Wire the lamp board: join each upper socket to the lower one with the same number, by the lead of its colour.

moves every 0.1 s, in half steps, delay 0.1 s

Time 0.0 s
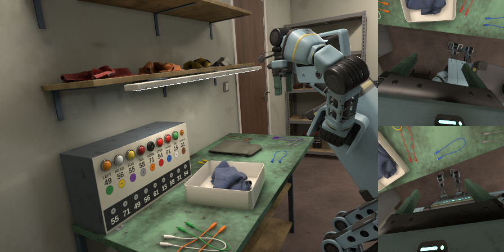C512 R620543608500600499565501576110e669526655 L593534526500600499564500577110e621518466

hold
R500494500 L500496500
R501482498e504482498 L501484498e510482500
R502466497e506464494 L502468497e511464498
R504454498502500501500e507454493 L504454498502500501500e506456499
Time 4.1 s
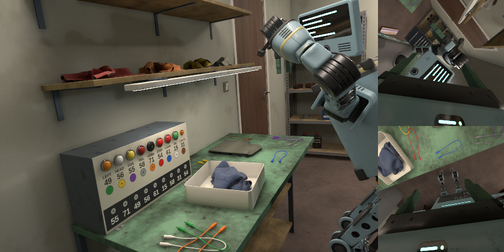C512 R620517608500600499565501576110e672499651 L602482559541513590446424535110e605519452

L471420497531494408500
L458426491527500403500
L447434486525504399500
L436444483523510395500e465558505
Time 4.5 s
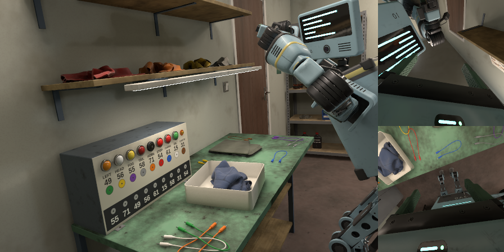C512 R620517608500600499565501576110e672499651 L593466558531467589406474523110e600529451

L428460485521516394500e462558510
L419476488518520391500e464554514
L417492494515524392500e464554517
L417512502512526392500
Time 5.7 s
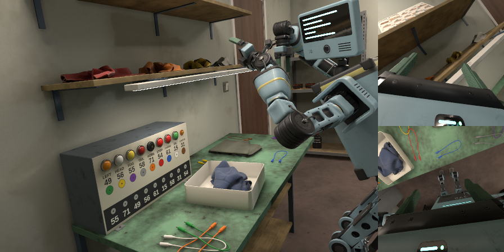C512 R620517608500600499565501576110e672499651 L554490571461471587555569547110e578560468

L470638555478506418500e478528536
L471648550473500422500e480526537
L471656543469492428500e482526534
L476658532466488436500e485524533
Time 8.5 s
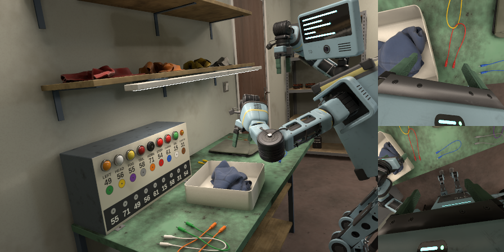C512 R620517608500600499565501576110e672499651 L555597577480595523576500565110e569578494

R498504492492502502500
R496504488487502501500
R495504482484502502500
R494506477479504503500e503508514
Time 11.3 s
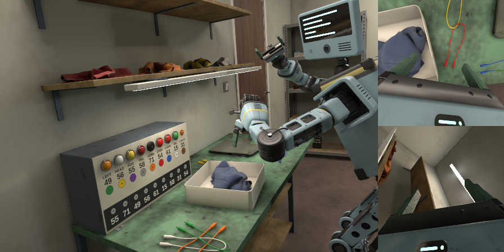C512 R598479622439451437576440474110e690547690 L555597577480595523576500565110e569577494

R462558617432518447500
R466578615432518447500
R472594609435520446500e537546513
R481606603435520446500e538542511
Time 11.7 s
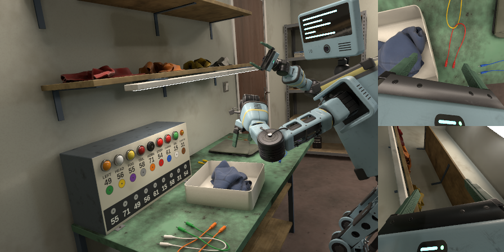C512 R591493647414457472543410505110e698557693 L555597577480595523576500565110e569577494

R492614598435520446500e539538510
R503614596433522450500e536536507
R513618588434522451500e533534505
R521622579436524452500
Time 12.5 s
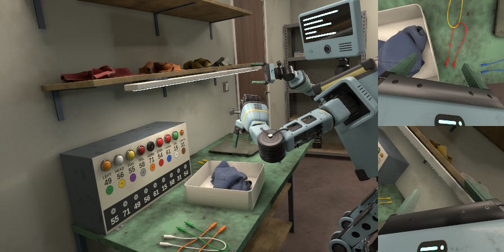C512 R591517668401490501509414551110e705563695 L555597576480595523576500565110e568578494

R499496497496502499500
hold
R501494498
R507490497 L499502502
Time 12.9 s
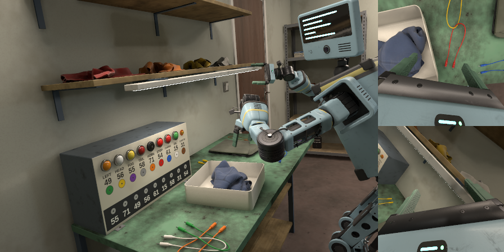C512 R591517669400491502509416553110e705563695 L555596576480595523576500565110e568578494

R516486491
R530486484
R548488479
R565494476
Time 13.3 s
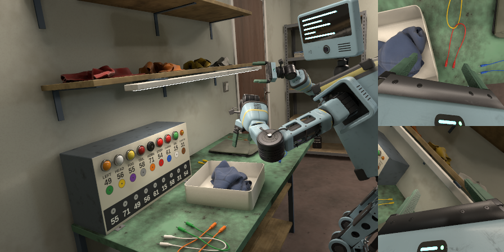C512 R595515667400490502509416553110e706562695 L555597576480595523576500565110e569578494

R570500472
R555500479
R537502489500502500500
R533512501495506497500
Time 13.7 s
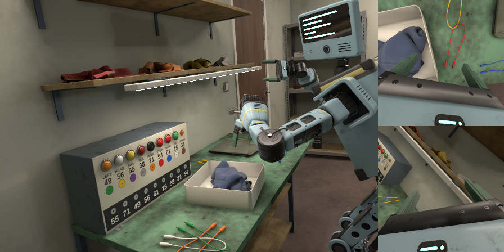C512 R609514662400490503510416553110e716562697 L555596576480595523576500565110e569578494

R538528511487514494487
R533554530473526489500
R523578545462536484474
R520598552454542476500e498520496
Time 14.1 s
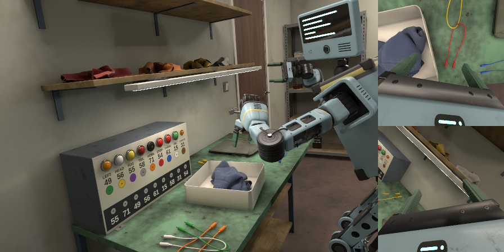C512 R616522665402498517513423563090e720566697 L555596576480595523576500565110e569578494

R525612553450544471487e495514497
R531620547448542467500e495516497
R534626540445538463486e493520496
R536624532444536462500e496518495
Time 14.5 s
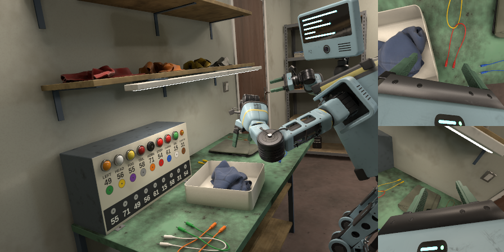C512 R622546676414530542522447582064e719570696 L555597576480595523576500565110e569578494

R539626524443532459487
R542624514443528456500
R544620506441524455486
R542606499444518457500
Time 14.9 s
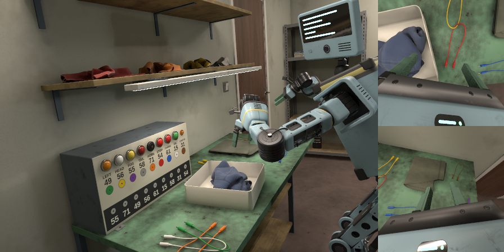C512 R630570680435565540530473592044e720574695 L555597576480595523576500565110e569578494

R537588496453512463500
R526560494467508473500e508508498
R516536494480504484500e508494503
R507514497490502493500e505492503
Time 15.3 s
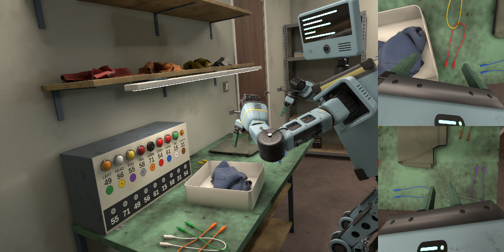C512 R638590679461590517536498593030e722577694 L555597577480595523576500565110e569578494

hold
hold
hold
R491506489502492501500
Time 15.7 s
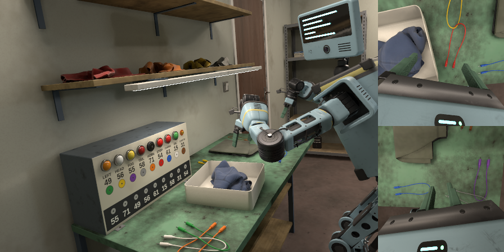C512 R638591679462592514537500593030e723577694 L555597576480595523576500565110e569578494

R479512474501482503500
R460522451502464504500
R445530431503450507500
R435536415502440508500
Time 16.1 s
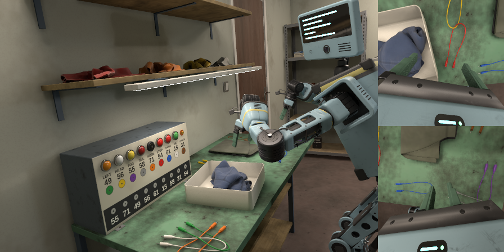C512 R632594672458591508518500598030e717581693 L555597577480595523576500565110e569578494

R432540404499432509500
R436542399499430509500
R437542397498430511500
R440540399496430509500
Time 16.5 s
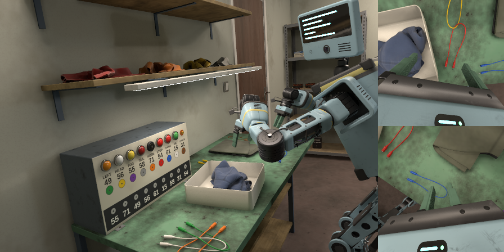C512 R618603651454588485469500595030e705588687 L555597577480595523576500565110e569578494

R445540400496430509500
R449542400494430508500
R456544405493434507500
R465550420494444506500
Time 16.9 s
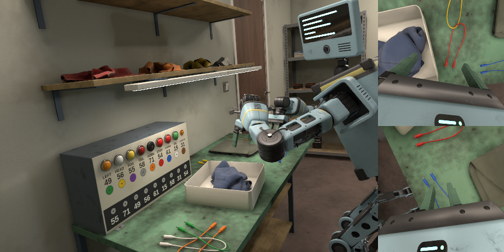C512 R606612630464584460426500567030e691593679 L555597576480595523576500565110e569578494

R474554442497458505500
R486552467498474503500
R494544484499488502500
R498530496
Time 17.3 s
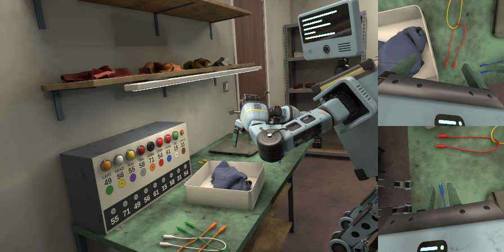C512 R602622619474582449411500545030e685597673 L555597576480595523576500565110e569578494

R500518500
hold
hold
hold
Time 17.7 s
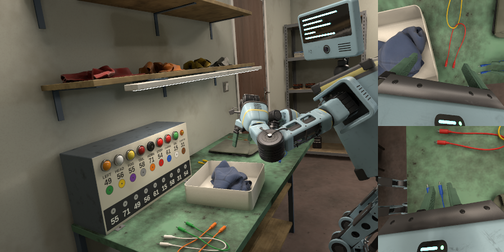C512 R601627618475582449410500544030e686599672 L555597576480595523576500565110e569578494

R500500500
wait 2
R504512498
R508526496
R508540496
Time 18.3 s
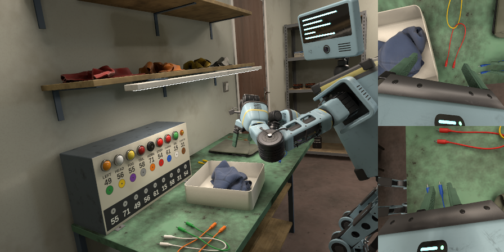C512 R602630618475582449410500544030e687600672 L555597576480595523576500565110e569578494

R505546496
R504544498
R503534499
R500522500
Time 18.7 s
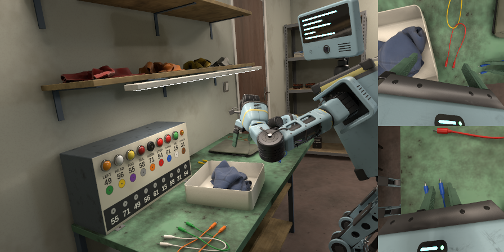C512 R603638617475582449410500544030e689603670 L555597576480595523576500565110e569578494

R500514500
hold
hold
R500500500500500500470
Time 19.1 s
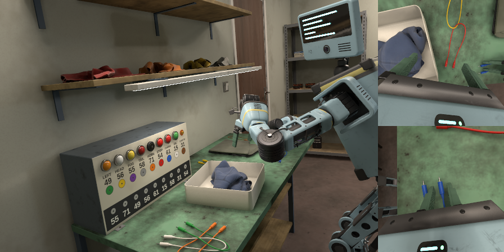C512 R603640617475582449410500544030e689604670 L555597576480595523576500565110e569578494

hold
hold
hold
hold
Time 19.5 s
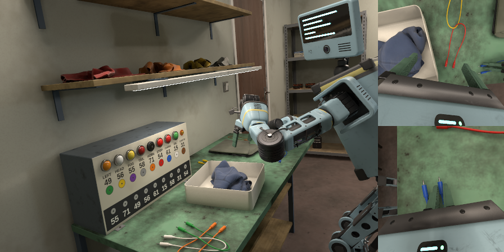C512 R603640617475582449410500544011e689604670 L555597576480595523576500565110e569578494

hold
R500486500 L498502499498498499500
R500466500 L499504497495496497500e496488502
R504438505497502501500 L502506494493492493500e493478503
R510418510494502501500 L501510491491486489500e492476504
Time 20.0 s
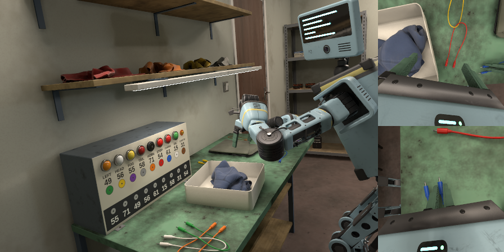C512 R603633618474582448410500545011e689602671 L555597576482596520574500568110e568575494

R519408518491504503500 L502514489484480484500e489474512
R529404525486508507500 L503514488482478480500e489470517
R535400534483510510500 L508516488480474477500e488468518
R539398536482510509500e550476541 L511516488479470474489e488470521
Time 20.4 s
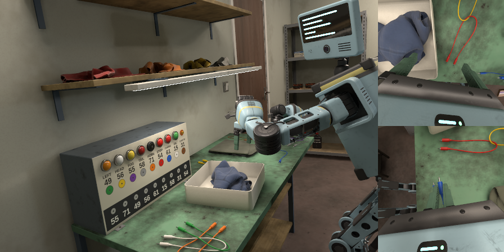C512 R608615622468576444413500549011e693598676 L556600574491599507564500577110e566571496

R540394537481510511500 L511514491480470469500e489470524
R539392539481510511500 L512512493482470469482e491474520
R541392540481510511500 L512512496482470469500e493476517
R541392540482512512500 L514510497485470468489e494480515
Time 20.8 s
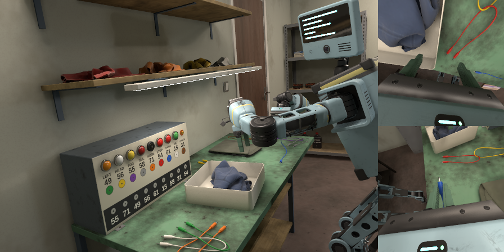C512 R617589631456563436417500556011e706591686 L559604572517598492542500591087e563564502

R541392540481512514500 L515508503488470468500e496492517
R540392541481510514500 L515508506489468466489
R539390543481510514500 L516506508492468466500
R539388543484510513500 L515504510495470465489
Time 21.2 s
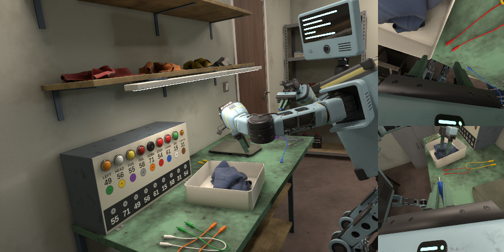C512 R626565640445549433423500563011e715586690 L562605573543590491520500598065e563564505

R540372544484512513500 L513502513496470463500
R540356544484510513500 L510500517497470464488
R536350539488508511500 L509500518499470466500
R530352530493504507500 L507498522502470465489
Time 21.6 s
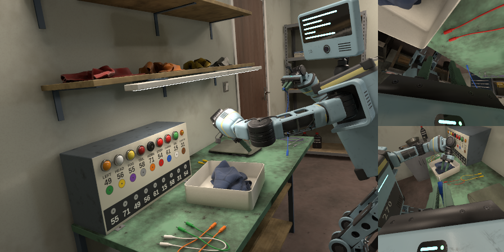C512 R635535649436537433428500569011e718575694 L564605576566575502497500600041e563568507

R519372518495502504500 L506496523502472468500
R509398508 L503496521505476472500
R504424505 L500498517504480476500
R502442501e482452502 L500498514503484481500
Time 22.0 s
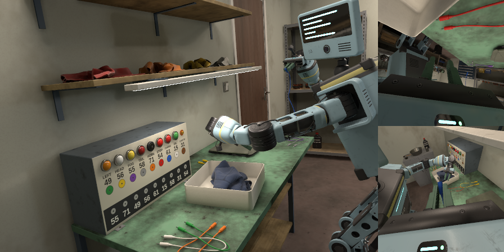C512 R638512652435534432428501570011e711561696 L565604581579559517479500598030e564572507

R500462500 L500498510503488488500
R500476500 L501498506502492494500
hold
L499500502501500498500
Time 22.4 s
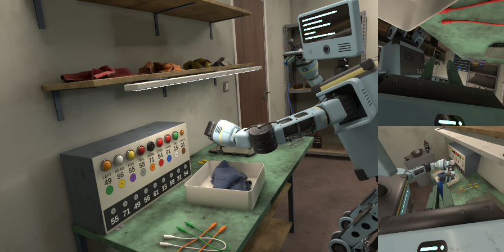C512 R638506652434534433428501570011e709556696 L565604582581553523473500596030e565574507

hold
hold
hold
B500501500
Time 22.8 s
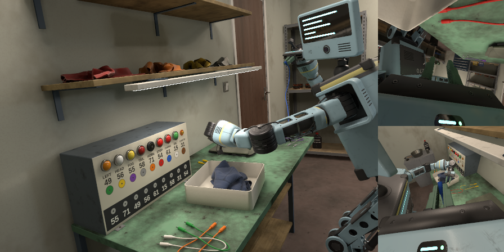C512 R638506652434534433428501570011e709556696 L565604582582553523473500596030e565574507

B500503501
B500506501
B500509501
B500512502
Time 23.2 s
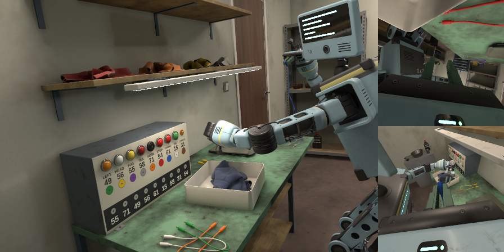C512 R636506650435534432428501570011e707556695 L563604580582553523473500596030e563574505

B500515502
B500518502
B500520502
B499522503
